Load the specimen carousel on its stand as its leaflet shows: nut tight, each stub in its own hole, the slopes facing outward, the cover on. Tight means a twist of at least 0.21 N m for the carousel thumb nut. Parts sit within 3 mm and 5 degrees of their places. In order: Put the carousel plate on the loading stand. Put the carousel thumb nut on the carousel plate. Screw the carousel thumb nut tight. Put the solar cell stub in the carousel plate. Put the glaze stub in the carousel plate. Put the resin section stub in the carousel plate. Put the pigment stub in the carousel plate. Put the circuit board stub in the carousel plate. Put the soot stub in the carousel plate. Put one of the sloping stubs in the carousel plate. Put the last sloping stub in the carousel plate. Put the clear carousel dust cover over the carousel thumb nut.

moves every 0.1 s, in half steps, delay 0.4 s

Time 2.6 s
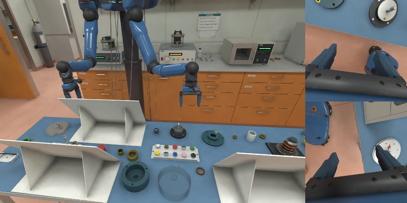C531 R365636476509599489489490401094e370594560 L551636452502600492400503507094e498594515

hold
R493502489498508499500
R481504472494522498500
R469508455490542497500
R462510442483566492500
R460510438479578488500
R462510442477582484500
R464508443476582478500
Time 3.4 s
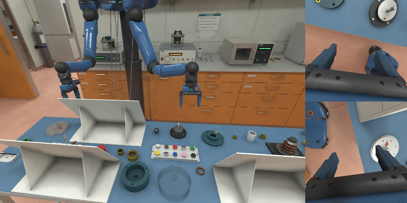C531 R362637470508598484472487405094e369592557 L551636452502600492400503507094e498594515

R464508443474580474500
R462510442474578472500
R461512440474574469500
R464514446478558473500
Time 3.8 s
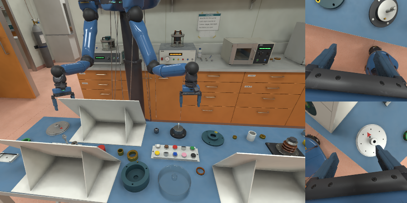C531 R353639457504593464421481442094e366591556 L551636452502600492400503507094e498594515

R474516459484538482500
R485512478492520491500
R493504492
hold
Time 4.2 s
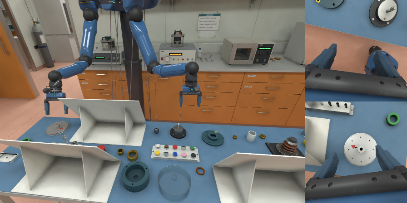C531 R346642445501586449401494489094e364590554 L551636452502600492400503507094e498594515

hold
R500504500500500500460
R500522500500500500460
R498542499497500500460
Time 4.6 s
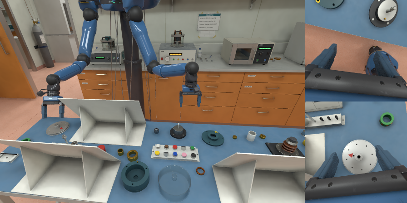C531 R343644441499583445400500502094e363587551 L551636452502600492400503507094e498594515

R497552498
R496548499500500500463
R499536502
R499526502
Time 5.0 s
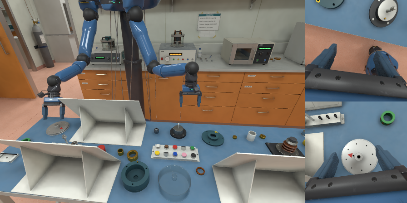C531 R343649441499583444400500502081e362587550 L551636452502600492400503507094e498594515

R500522500
R502520501
R502512501
hold
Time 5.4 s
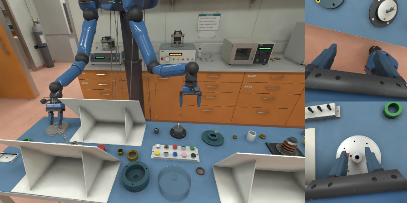C531 R342658440499583444400500502044e361584547 L551636452502600492400503507094e498594515

hold
R500498500500500500460
R500498500500500500460
R500500500500500500460
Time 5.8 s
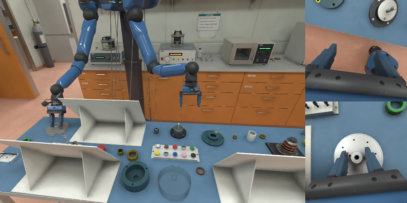C531 R342661440499583444400500502044e361583546 L551636452502600492400503507094e498594515

R500500500500500500462
hold
hold
hold
hold
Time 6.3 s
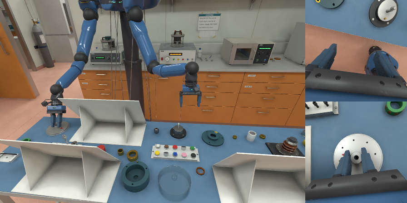C531 R342661440499583444400500502027e361583545 L551636452502600492400503507094e498594515

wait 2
R500478500
R500456500500498500500
R498432503498494503500
R498418512498486506500
R499406514497478507500
R498400516495470509500 L500498503
R498400516494462511500
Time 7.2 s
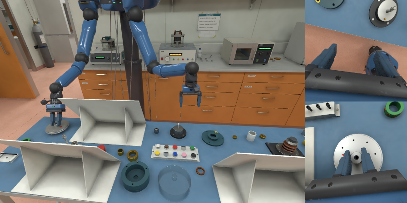C531 R342655440500583444400500501027e362586549 L551636452502600492400503507094e498594515

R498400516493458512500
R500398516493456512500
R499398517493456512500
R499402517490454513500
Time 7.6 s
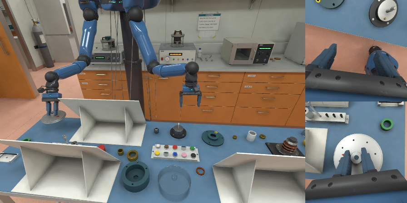C531 R342634444505582443402493482027e361590555 L551636452502600492400503507094e498594515

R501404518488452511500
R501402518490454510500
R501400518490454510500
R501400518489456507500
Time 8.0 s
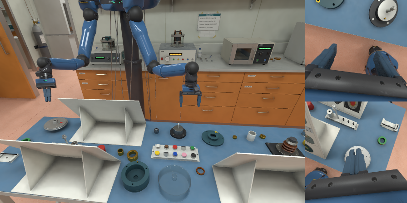C531 R342612448516579441414482452000e357588554 L551636452502600492400503507094e498594515

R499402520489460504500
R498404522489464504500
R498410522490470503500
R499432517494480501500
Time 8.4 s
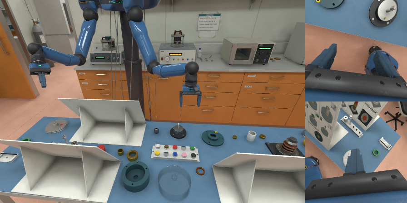C531 R342591452531576443437471428000e351583549 L551636452502600492400503507094e498594515

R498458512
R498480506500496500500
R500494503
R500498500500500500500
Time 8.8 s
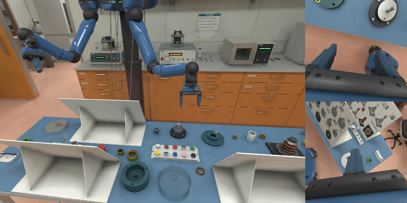C531 R342571456542573446457463417000e345576544 L551636452502600492400503507094e498594515

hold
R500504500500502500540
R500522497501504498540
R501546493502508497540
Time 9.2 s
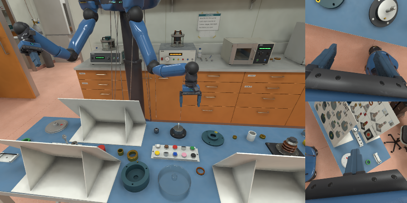C531 R341567458543573447460463416000e344575543 L551636452502600492400503507094e498594515

R499572489507518495540
R497590485509528492540
R497600485510536490540
R495600483509542489540
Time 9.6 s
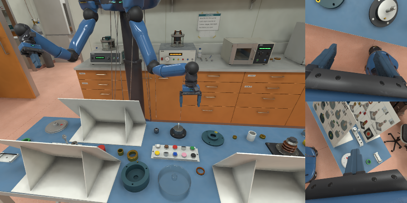C531 R341572457542573446456464417001e346577545 L551636452502600492400503507094e498594515

R495600483510546487500
R495600483508548486500
R495600483507548485500
R494600485505548484500
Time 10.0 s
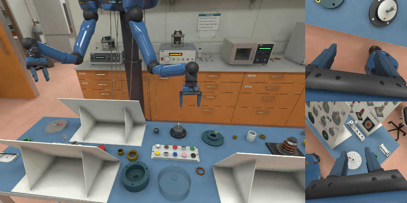C531 R341591454535574443437473427051e350583550 L551636452502600492400503507094e498594515

R494600485504546485500
R497600485504542485500
R497598485501538486500
R496592486499534489500
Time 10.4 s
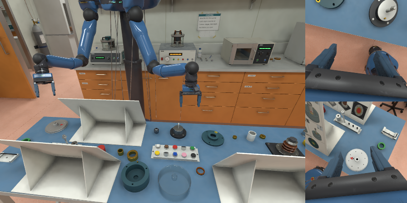C531 R340616449520575437411488457069e357591558 L551636452502600492400503507094e498594515

R497572490498522493500
R499550494500510497500
R498524499
R498506499500502500500
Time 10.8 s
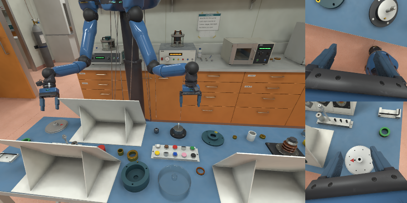C531 R339638446510575434401498484069e360593560 L551636452502600492400503507094e498594515

hold
hold
R499518502500500500475
R499540502
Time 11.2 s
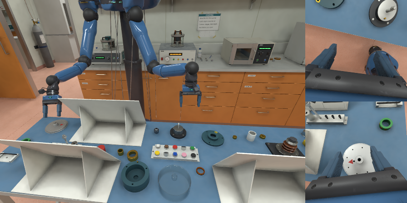C531 R339645445507574434401500489069e360592559 L551636452502600492400503507094e498594515

R497546500
R497544500
R496536502
R499526502
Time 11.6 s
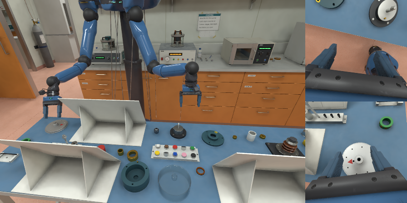C531 R338648445507574434401500489069e360592559 L551636452502600492400503507094e498594515

R502520501
R502518501
R499512502
hold
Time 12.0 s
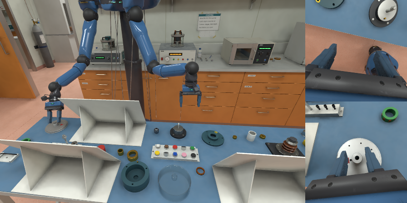C531 R338657445507574434401500489044e359590556 L551636452502600492400503507094e498594515

hold
R500498500500500500460
R500498500500500500460
R500498500500500500460
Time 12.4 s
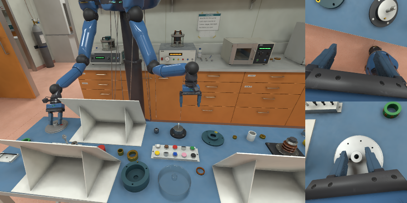C531 R338660445507574434401500489044e359590555 L551636452502600492400503507094e498594515

hold
R500500500500500500460
hold
hold
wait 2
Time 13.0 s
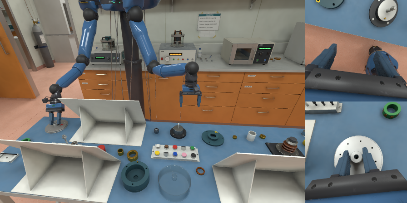C531 R338660445507574434401500489028e359590555 L551636452502600492400503507094e498594515

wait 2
R500478500
R503458505
R517448524498496499500
R532452553498492499500
R543456575497488500500
R551462584497484500500
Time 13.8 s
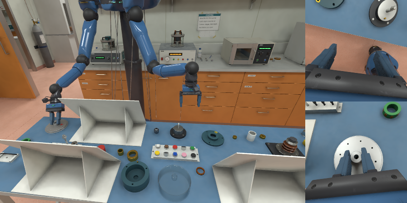C531 R338657445507575434401500489027e360591558 L551636452502600492400503507094e498594515

R554466586500480500500
R554468586500478500500
R553472588498476499500
R554474589498474499500
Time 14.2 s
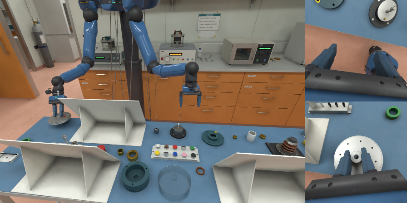C531 R345648458512574434402500482027e366600575 L551636452502600492400503507094e498594515

R554474589500474500500
R556474591500474500500
R556476591498474499500
R554478592500476497500
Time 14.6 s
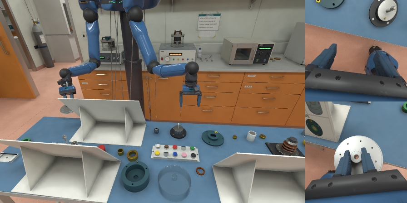C531 R356642475521574437405500468027e370604588 L551636452502600492400503507094e498594515

R554480592501476498500
R556482591500478500500
R554486589498480499500
R551492587498484499500
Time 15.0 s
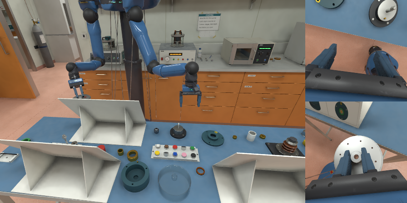C531 R369636498534574442414499448027e377605608 L551636452502600492400503507094e498594515

R539500567500490500500
R526508544500494500500
R514506521
hold
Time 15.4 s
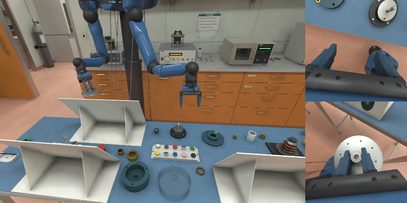C531 R380633518543574448423500436027e384602625 L551636452502600492400503507094e498594515

R500498500
hold
hold
B501504504
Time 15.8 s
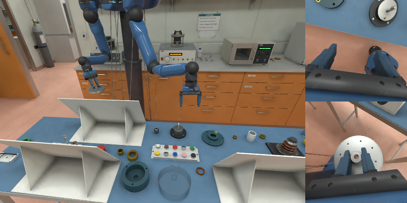C531 R385634527544574450425499433027e385600631 L551636453502600492400503507094e498594515

B503511510
B505519517
B507526524
B509534531
